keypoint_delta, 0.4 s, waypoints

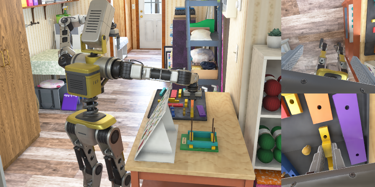R 314 764 1829, 0 100 0, 99 0 -16, 17. L -212 393 2070, 0 100 0, 86 0 -52, 110. Base. Camera 797, -1 34 94, 100 3 0

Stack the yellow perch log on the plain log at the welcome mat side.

R500464496517501498484501503 B500500500
